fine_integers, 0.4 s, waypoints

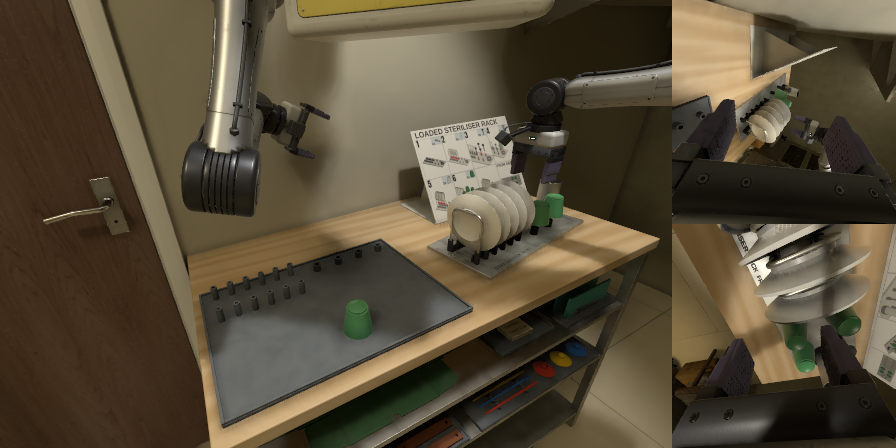R 321 -284 206, 1 1 -100, 78 62 1, 72. L 277 248 309, 65 -61 -45, 24 -39 89, 94. Base. Camera -530 -31 474, 86 25 -45, 25 -97 -6
32149,-28374,20643,13645,28240,143,7229,27651,24801,30947,19598,7154,5846,9400,0,0,0

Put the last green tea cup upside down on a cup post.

20935,-17889,20692,13657,28284,153,7229,27654,24815,30957,19598,7158,5850,9400,1,-2,0
